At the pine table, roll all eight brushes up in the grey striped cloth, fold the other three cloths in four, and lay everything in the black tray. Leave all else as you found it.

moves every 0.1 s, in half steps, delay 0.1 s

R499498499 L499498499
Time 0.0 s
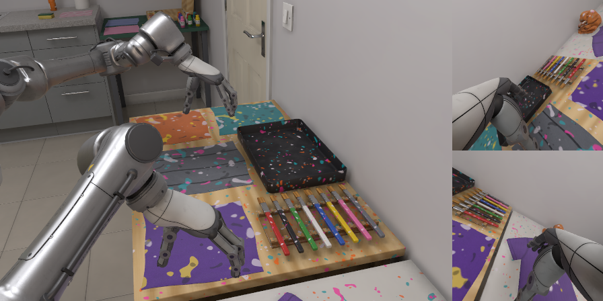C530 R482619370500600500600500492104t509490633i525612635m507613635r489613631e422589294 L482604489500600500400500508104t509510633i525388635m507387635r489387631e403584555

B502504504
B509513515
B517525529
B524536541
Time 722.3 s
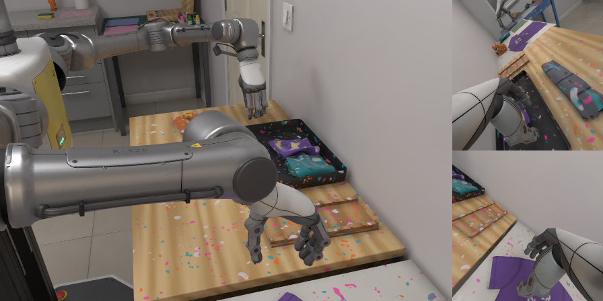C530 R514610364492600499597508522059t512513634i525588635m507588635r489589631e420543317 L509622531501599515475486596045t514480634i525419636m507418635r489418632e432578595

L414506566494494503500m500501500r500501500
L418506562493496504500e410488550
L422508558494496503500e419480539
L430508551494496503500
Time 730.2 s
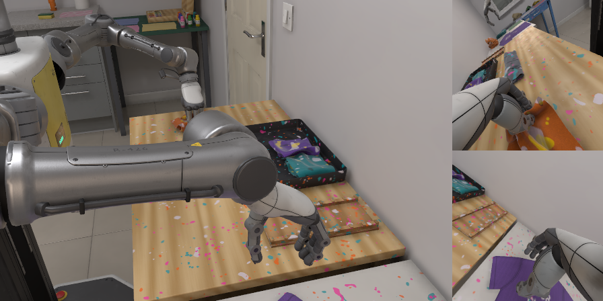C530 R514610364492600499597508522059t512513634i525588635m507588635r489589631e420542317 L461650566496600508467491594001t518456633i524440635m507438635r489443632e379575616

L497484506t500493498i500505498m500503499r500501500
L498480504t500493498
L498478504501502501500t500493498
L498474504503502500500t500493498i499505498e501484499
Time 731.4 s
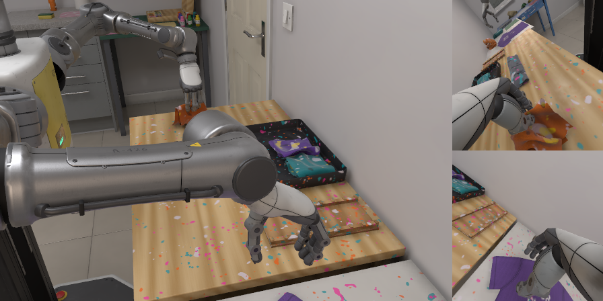C530 R514610364492600499597508522059t512513634i525588635m507588635r489589631e420543317 L460634570496599515470485594000t517456633i525441635m506439635r489445632e377566616

Lt500492497
Lt500492497
Lt500492497
Lt500492497
L499498499t500492497
L500492500t500492497
L503484500501502499500t500492497
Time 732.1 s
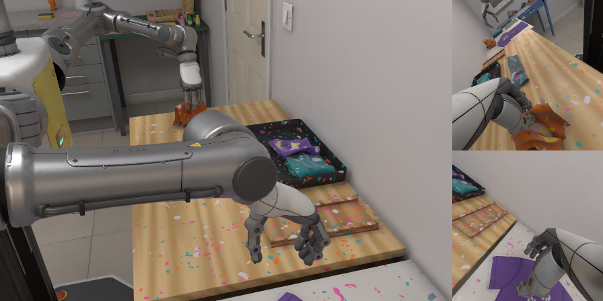C530 R514610364492600499597508522059t512513634i525588635m507588635r489589631e420543317 L460633570495599515470484594000t518456633i525441635m506439635r489445632e377565616

L506472500t500492497
L507462502503502500500t500492497
L511456503506504500500t500492497
L514454503t500492497
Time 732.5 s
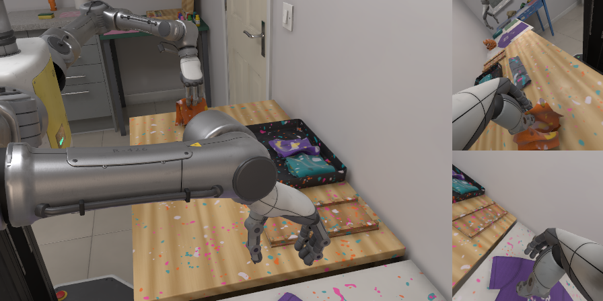C530 R514610364492600499597508522059t512513634i525588635m507588635r489589631e420543317 L462628570495599517471483594000t518456633i525441635m506439635r489445632e378564616

L516456502504504499500t500492497
L518460502504504499500t500492497
L525466501506504500500t500492497
L534472498506504500500t500492497
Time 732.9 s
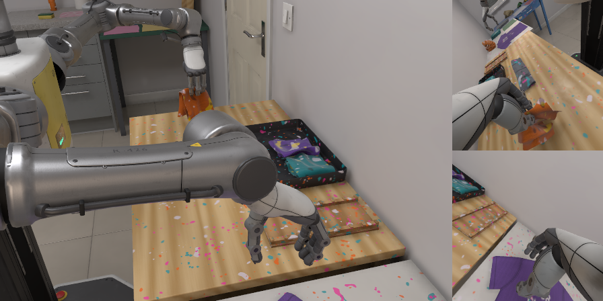C530 R514610364492600499597508522059t512513634i525588635m507588635r489589631e420543317 L466619571497598520473480594000t518456633i525441635m506439635r489445632e382563615

L544474491504504499500t500492497
L554474487504504499500t500492497
L563476482507506499500t500492497
L568480479507506499500t500492497
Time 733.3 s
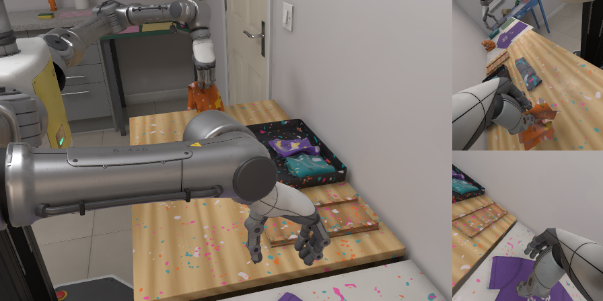C530 R514610364492600499597508522059t512513634i525588635m507588635r489589631e420543317 L475614570497597523476477594000t517456633i525441635m506439635r489445632e393565614

L568484479506504497500t500492497
L566488479506502497500t500492497e574508471
L566494476506502497500t500492497e571506468
L567498475t500492497e573508463
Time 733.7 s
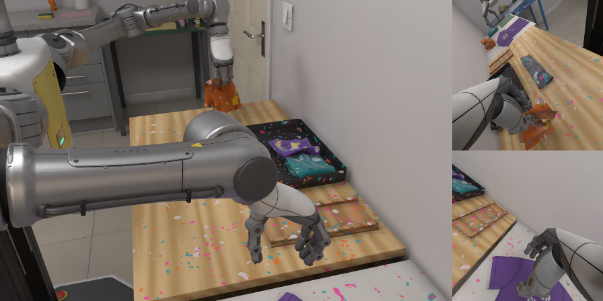C530 R514610364492600499597508522059t512513634i525588635m507588635r489589631e420543317 L490610566499596528479473594000t517457633i525441635m506439635r489445632e409568608

L570498472504500496500t500492497
L573498469506500497500t500492497
L573498466506502497500t500492497
L574498465t500492497
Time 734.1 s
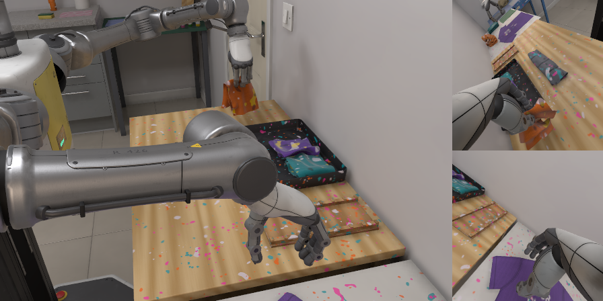C530 R514610364492600499597508522059t512513634i525588635m507588635r489589631e420543317 L506610560499595531479470593000t517457633i525441635m506439635r489445632e424570600

L570498466504500496500t500492497
L564500469504500496500t500492497
L557498473504500496500t500492497
L551500478t500492497
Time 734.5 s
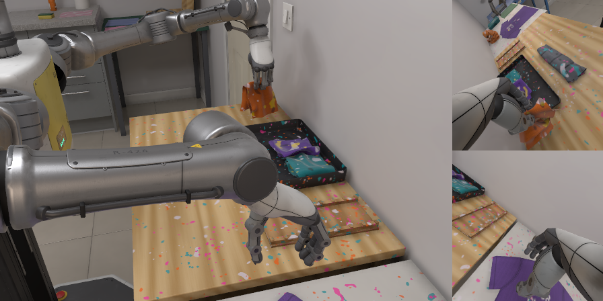C530 R514610364492600499597508522059t512513634i525588635m507588635r489589631e420543317 L521610553500594533479467592000t517457633i525441635m506439635r489445632e439570589

L544504483504502499500t500492497
L540506484506502497500t500492497
L536510485t500492497
L530514488504500496500t500492497
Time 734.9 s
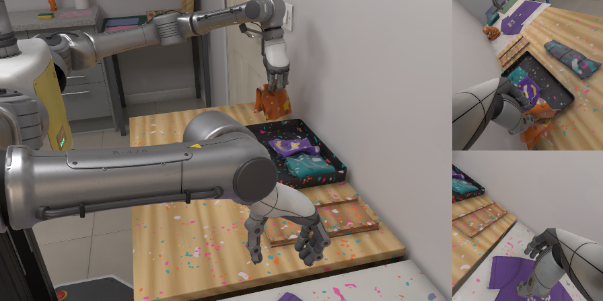C530 R514610364492600499597508522059t512513634i525588635m507588635r489589631e419543317 L532611549501593536480465591000t517457633i525441635m506439635r489445632e448570579

L521514491t500492497
L514510495503502497500t500492497
Lt500492497
Lt500492497
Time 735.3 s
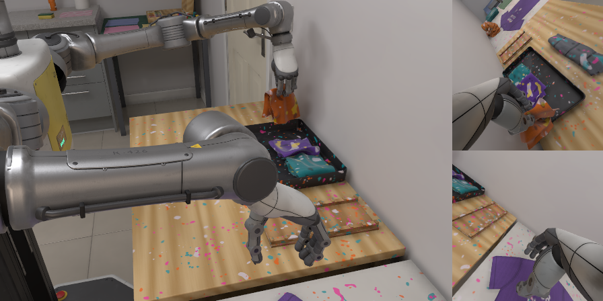C530 R514610364492600499597508522059t512513634i525588635m507588635r489589631e419543317 L538614547503592539480462591000t517457633i525441635m506439635r489445632e452571573

Lt500492497
Lt500492497
Lt500492497
Lt500492497
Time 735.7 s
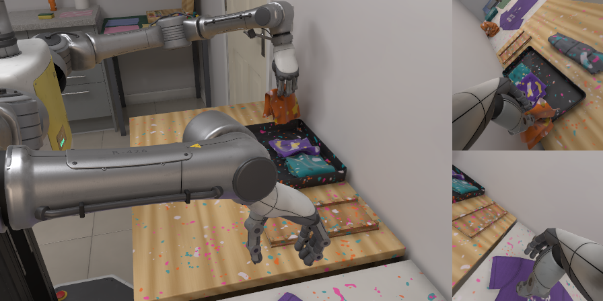C530 R514610364492600499597508522059t512513634i525588635m507588635r489589631e419543317 L538614547503592539480463591000t517457633i525441635m506439635r489445632e452571573

Lt500492497
Lt500492497
Lt500492497
Lt500491497
Lt500491497
Lt500492497
L496502501t500492497
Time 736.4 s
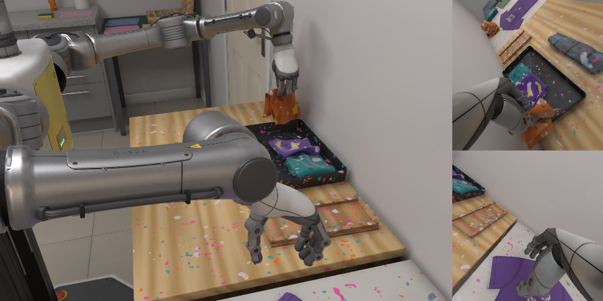C530 R514610364492600499597508522059t512513634i525588635m507588635r489589631e419543317 L538614547503592539480463591000t517457633i525441635m506439635r489445632e452571573

L496510501t500492497
L499520501500498500500t500492497e507504493
L499528501t500492497
L499532501t500492497
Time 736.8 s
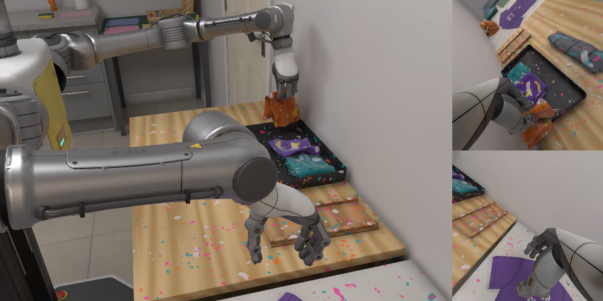C530 R514610364492600499597508522059t512513634i525588635m507588635r489589631e419543317 L538617547502592539479462590000t517457633i525441635m506439635r489445632e451572574

L497534500499500501500t500491497
L497532500t500491497
L497528500500500500500t500492497
L497524500503500500500t500492497
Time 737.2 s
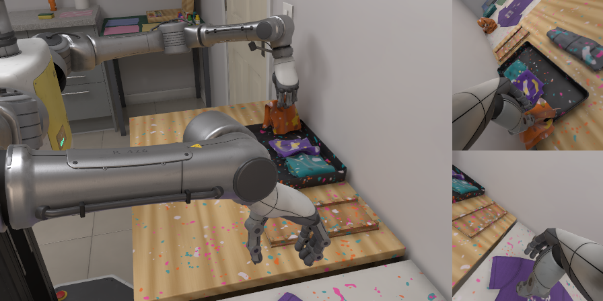C530 R514610364492600499597508522059t512513634i525588635m507588635r489589631e420543317 L538624546501592538480463590000t517457633i525441635m506439635r489445632e452575573

L499520499t500492497
L499516496503500500500t500492497
L499512490503500500500t500492497
L499508484503500500500t500492497
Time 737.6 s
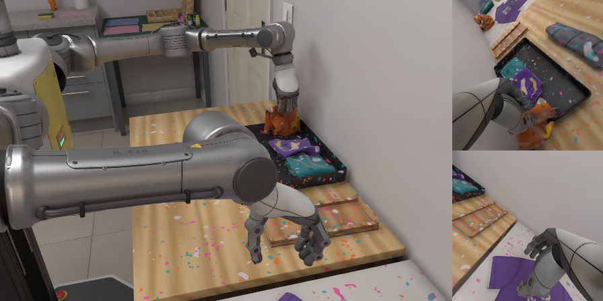C530 R514610364492600499597508522059t512513634i525588635m507588635r489589631e419543317 L538629546501591540480461590000t517457633i525441635m506439635r489445632e452577573

L502506479503500500500t500492497
L503506475503500500500t500492497
L503506475503500500500t500492497
L503508475503500500500t500491497
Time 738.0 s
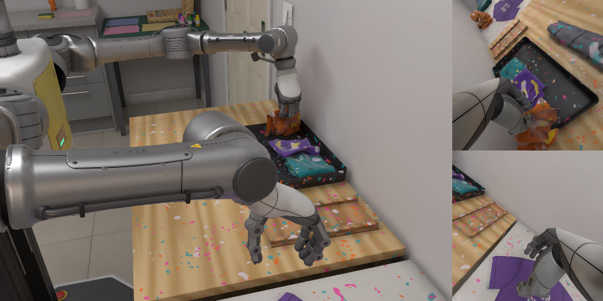C530 R514610364492600499597508522059t512513634i525588635m507588635r489589631e419543317 L539630541501591542480459589000t517457633i525441635m506439635r489445632e454578570

L502510476503500500500t500491497
L502514476503500500500t500492497
L502516473t500492497
L503516477t500492497
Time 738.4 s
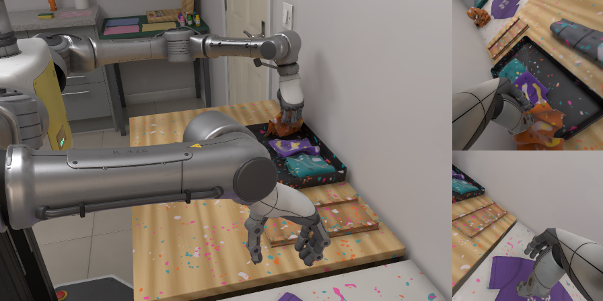C530 R514610364492600499597508522059t512513634i525588635m507588635r489589631e420543317 L540633535500590544480457588000t517457633i525441635m506439635r489445632e456579566

L502512484t500492497
L500506492501500499500t500492497
Lt500492497
Lt500491497
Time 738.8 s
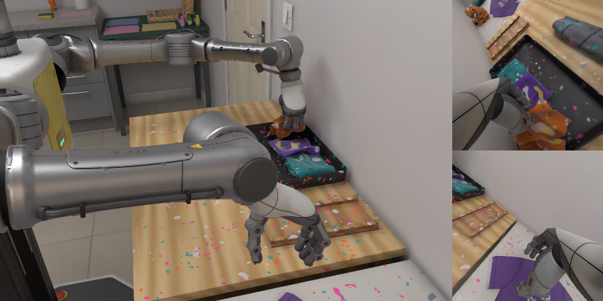C530 R514610364492600499597508522059t512513634i525588635m507588635r489589631e420543317 L541636532500589545480456588000t517457633i525441635m506439635r489445632e457581563

L496498501t500491497
Lt500492497
Lt500492497
Lt500492497
Lt500492497
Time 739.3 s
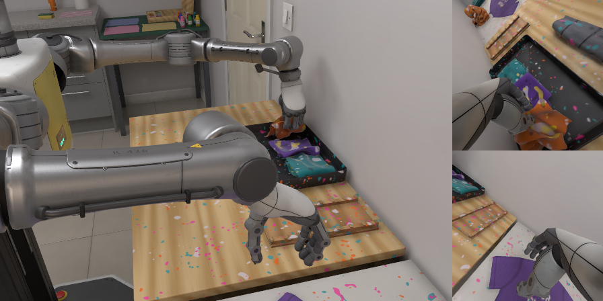C530 R514610364492600499597508522059t512513634i525588635m507588635r489589631e420543317 L541636532501589545480456588000t517457633i525441635m506439635r489445632e457581563

L499500499t500492497
L499502496t500492497
L500506489501500501500t500491497
L503510483t500491497
L505512479501502501500t500492497
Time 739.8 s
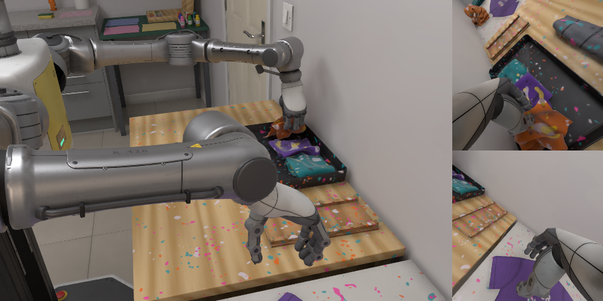C530 R514610364492600499597508522059t512513634i525588635m507588635r489589631e420543317 L542637531500589545480456587000t517457633i525441635m506439635r489445632e458581561

L505512482t500492497
L503512483t500492497
L502512487t500492497
L502512487t500492497
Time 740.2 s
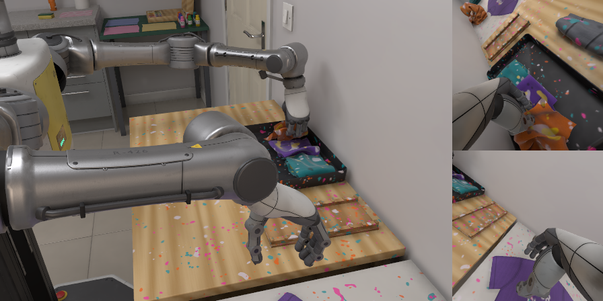C530 R514610364492600499597508522059t512513634i525588635m507588635r489589631e420543317 L543640527500589546481455587000t517457633i525441635m506439635r489445632e460583557

L502512487t500492497
L500508489t500491497
L500506492t500491497
L499504496t500492497
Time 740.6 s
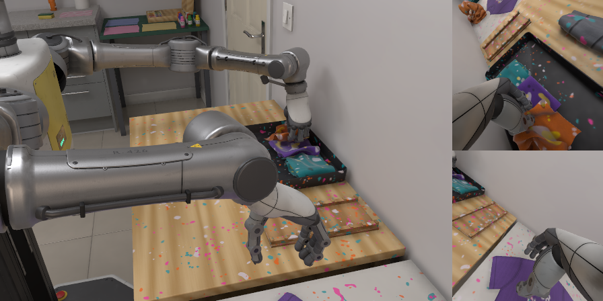C530 R514610364492600499597508522059t512513634i525588635m507588635r489589631e420543317 L544642524500589546481455587000t517457633i525441635m506439635r489445632e461584554

Lt500492497
Lt500492497
Lt500492497
Lt500492497
Lt500493498i499505498
Lt500498499i500501499m500500499r500496500
L497496500t499504501i500496500m500497500r500492499e503492492
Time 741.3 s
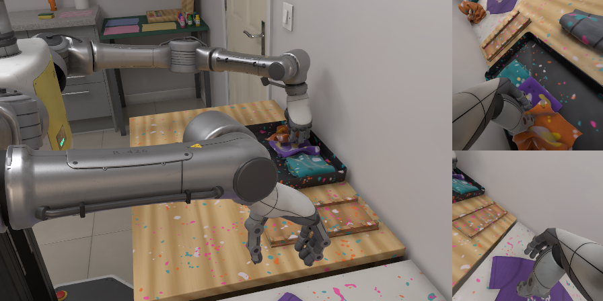C530 R514610364492600499597508522059t512513634i525588635m507588635r489589631e420543317 L544643523500589546481455587000t517457633i525441635m506439635r489445632e461585553

Lt499506501i500495500
Lt499507502i500495501m500497500r500494500
Lt499504501i500498501
Lt499504500i500497500m500497500r500496500
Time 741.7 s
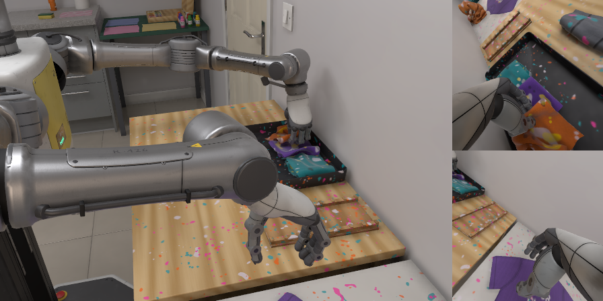C530 R514610364492600499597508522059t512513634i525588635m507588635r489589631e420542317 L544643523500589546481455587009t517462634i525436635m506436635r489437631e461583553

L497498500501500499500i500498500
L499496499m500498500r500497500
L499494499t500503500i500497500m500497500r500497500
L499494499t499503500i500497500m500497500r500497500
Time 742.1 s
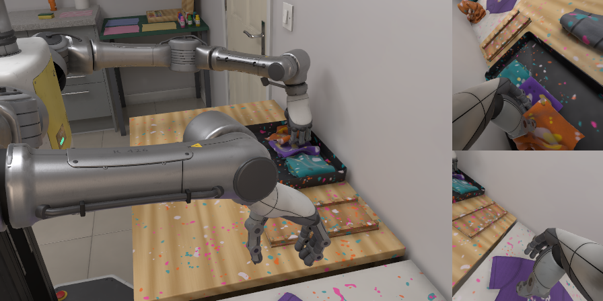C530 R514610364492600499597508522059t512513634i525588635m507588635r489589631e420542317 L544643523500589546481454587016t516466634i525434635m506433635r489433631e461583553

L499494499t499504500i500495500m500495500r500496500
L497494497i500497500m500497500
L497494497t499504500i500495500m500495500r500495500
L497492497i500498500m500498500r500498500
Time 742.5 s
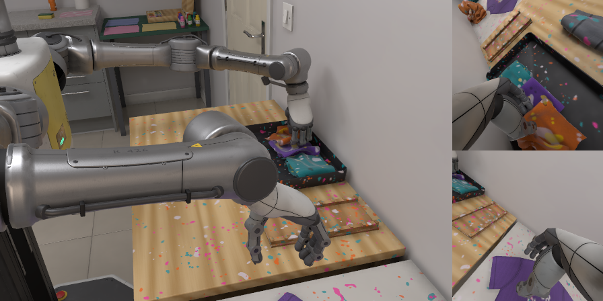C530 R514610364492600499597508522059t512513634i525588635m507588635r489589631e420542317 L545642522500589546481455587024t515470634i525429635m506429635r489429631e461583552

L497492497t499505500i500495500m500495500r500495500
L499490496t500502500i500498500m500498500r500498500
L499488496499500499500t499504500i500496500m500496500r500495500
L499484493t500502500i500498500m500498500r500498500
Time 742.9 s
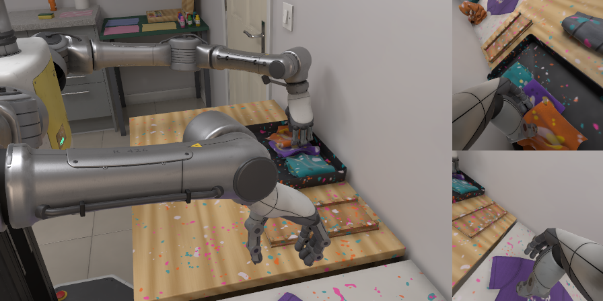C530 R514610364492600499597508522059t512513634i525588635m507588635r489589631e420542317 L545641521500589546481455587033t515474634i525425635m506424635r489424631e462582552

L499480493496500498500t499504500i500496500m500496500r500496500
L500478492493500498500i500498500m500498500r500498500
L499476493493500498500t499504500i500496500m500496500r500496500
L497474491493500498500i500498500m500498500r500498500
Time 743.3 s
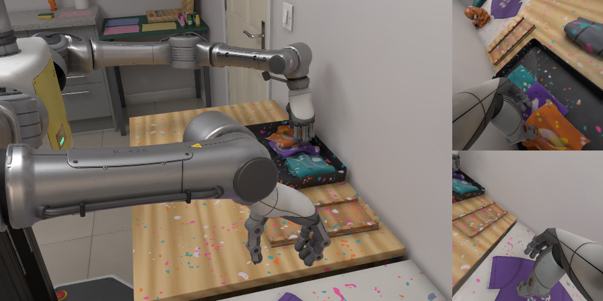C530 R514610364492600499597508522059t512513634i525588635m507588635r489589631e420542317 L546637519501590544480457588040t514477634i525421635m506421635r489420631e462581552

L495470489490500498500i500498500m500498500r500498500
L492468489489500497500t500502500i500499500m500499500r500499500
L488468487486500497500i500499500
L487472490487500498500i500499500m500499500r500499500
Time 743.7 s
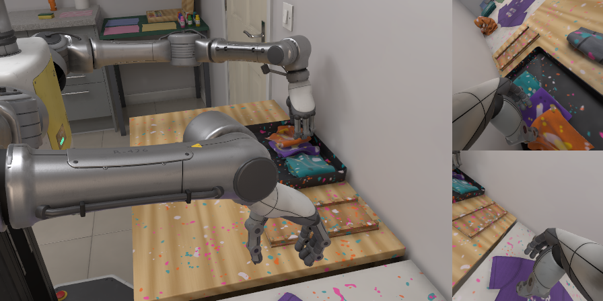C530 R514610364492600499597508522059t512513634i525588635m507588635r489589631e420542317 L545631516503592538480463591045t514480634i525419635m506418635r489418631e461579554

L489478494490500498500
L492486497493500498500
hold
hold
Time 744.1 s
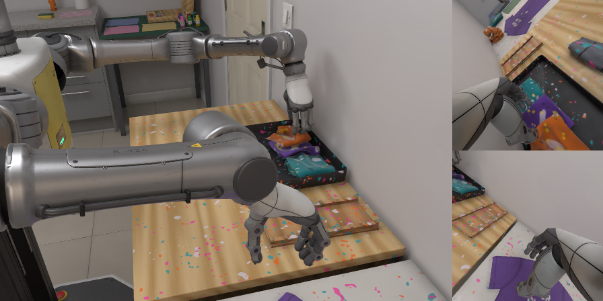C530 R514610364492600499597508522059t512513634i525588635m507588635r489589631e420542317 L544627514504595531479470593047t513481634i525418635m506417635r489417631e460579558

L497498500
hold
L496498501500498500500
L494498503500496500500
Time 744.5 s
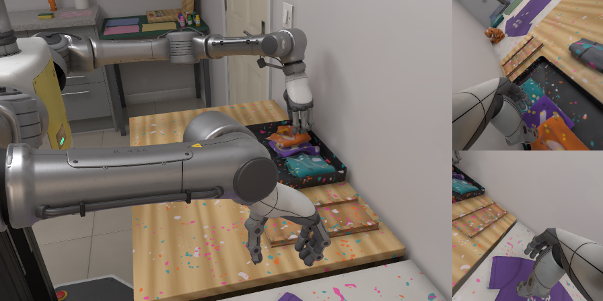C530 R514610364492600499597508522059t512513634i525588635m507588635r489589631e420542317 L544627514504595531479471593047t513481634i525418635m506417635r489417631e460579558

L496498504499492501500
L494498506497488500500
L493500507497484500500
L490500507497480500500
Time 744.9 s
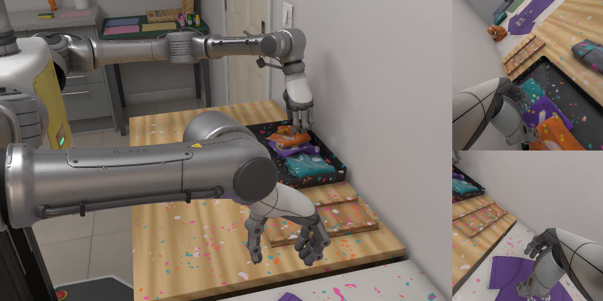C530 R514610364492600499597508522059t512513634i525588635m507588635r489589631e420542317 L543627514502595530474471592047t513481634i525418635m506417635r489417631e459579559

L490498507494478500500
L490498510494474500500e491500520
L488500511494470500500
L488498511493468501500
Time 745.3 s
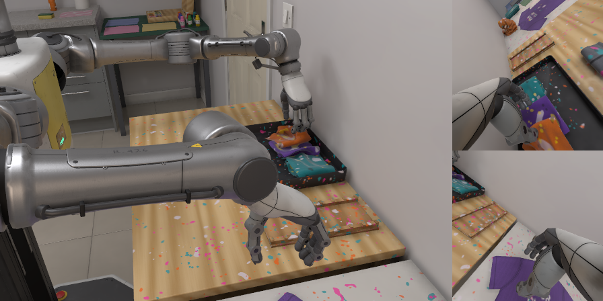C530 R514610364492600499597508522059t512513634i525588635m507588635r489589631e420543317 L541627516496596527457474587047t513481634i525418635m506417635r489417631e456580565

L486500511493468501500
L487498512493466501500
L486500514493464501500
L486500514494464500500
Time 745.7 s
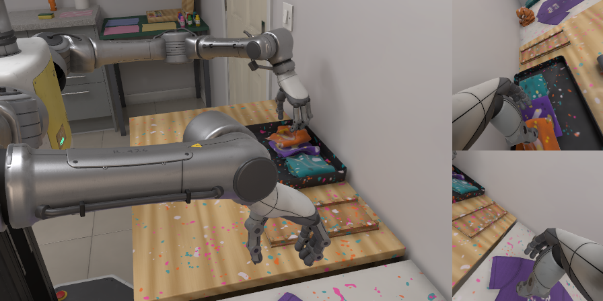C530 R514610364492600499597508522059t512513634i525588635m507588635r489589631e420543317 L539627517490597521440478576047t513481634i525418635m506417635r489417631e454582569

L486500514493464498500
L486500514493464498500
L486500514494464500500
L486500511494466500500
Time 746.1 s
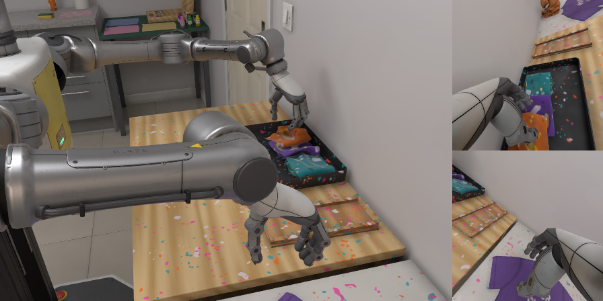C530 R514610364492600499597508522059t512513634i525588635m507588635r489589631e420543317 L536628520486598513421481558047t513481634i525418635m506417635r489417631e449584575

L486500511494468500500
L488500511493470498500
L487502512494470497500
L487502512496470498500e490504513
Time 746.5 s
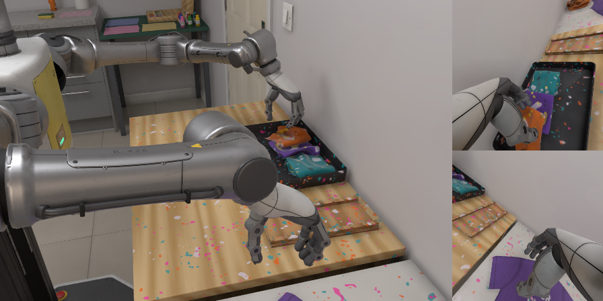C530 R514610364492600499597508522059t512513634i525588635m507588635r489589631e420543317 L534628522485599505409484538047t513481634i525418635m506417635r489417631e446587579

L488502511497470497500
L488504511496470496500
L487508512496468496500
L486508514496466496500
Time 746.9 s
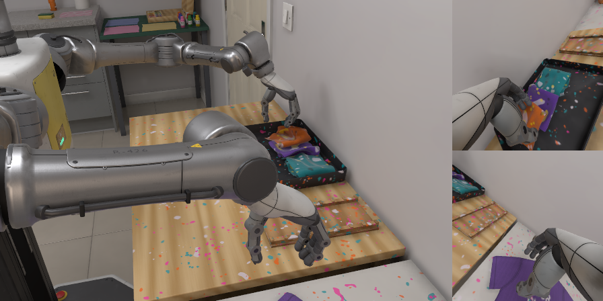C530 R514610364492600499597508522059t512513634i525588635m507588635r489589631e420543317 L531629524487599498402487515047t513481634i525418635m506417635r489417631e442589583

L486508514496466496500
L486510514494466497500
L487510512496466496500
L487510512496466496500
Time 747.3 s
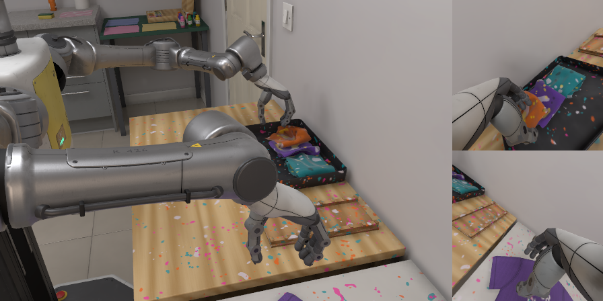C530 R514610364492600499597508522059t512513634i525588635m507588635r489589631e420543317 L529631526491599493401490493047t513481634i525418635m506417635r489417631e440593584

L487510512496468496500
L487512512496468496500
L488510511496470496500
L488510511497472497500
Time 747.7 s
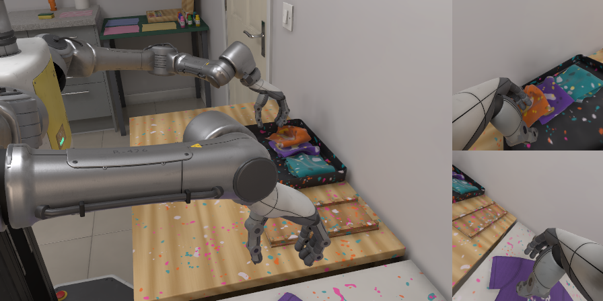C530 R514610364492600499597508522059t512513634i525588635m507588635r489589631e420543317 L527634528497599488405493469047t513481634i525418635m506417635r489417631e438597585

L490510510497474497500
L489510508497476497500e500508497
L490508507497480497500e499506499
L493504507499484499500
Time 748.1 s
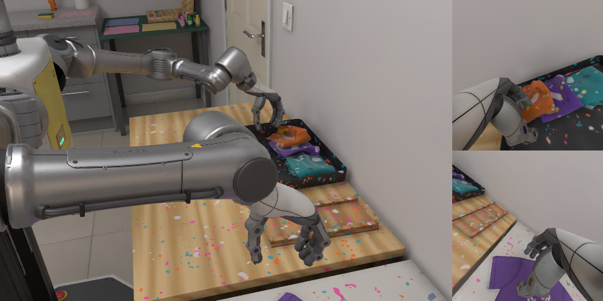C530 R514610364492600499597508522059t512513634i525588635m507588635r489589631e420543317 L526636530502599485413494451047t513481634i525418635m506417635r489417631e437600585

L494504506499488499500
L496502504499492499500
hold
hold
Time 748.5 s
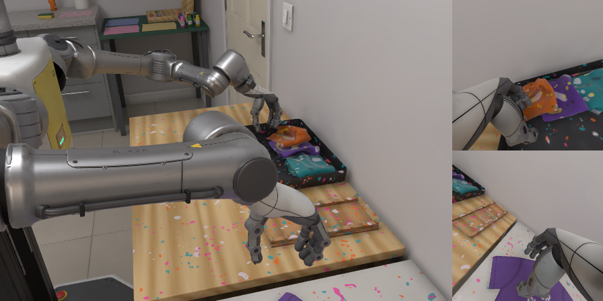C530 R514610364492600499597508522059t512513634i525588635m507588635r489589631e420543317 L525637531504599484418495443047t513481634i525418635m506417635r489417631e436602585

L497508503
L498516504
L498522504
L501522504
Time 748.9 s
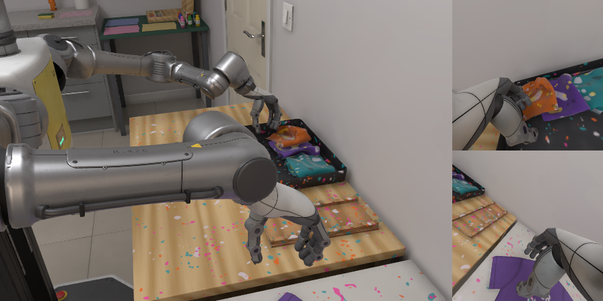C530 R514610364492600499597508522059t512513634i525588635m507588635r489589631e420543317 L525639531504599484418495443047t513481634i525418635m506417635r489417631e436603585

L501520504
L501516504t500501500i500498500m500499500r500499500
L504510507501502499500t500502500m500498500r500498500
L508504509501506499500m500499500r500499500
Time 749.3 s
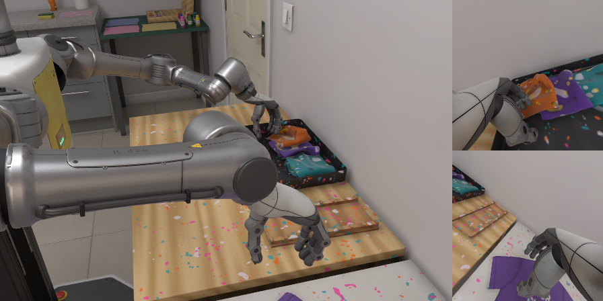C530 R514610364492600499597508522059t512513634i525588635m507588635r489589631e420543317 L526644532504599484418495443048t513481634i525417635m506417635r489416631e435605584

L511500509501508499500t500503500i500498500m500497500r500497500
L511498509499508499500t500501500i500499500m500499500r500499500
L510498510499508499500t500503500i500497500m500497500r500497500
L510498510501510499500t500501500i500499500m500499500r500499500
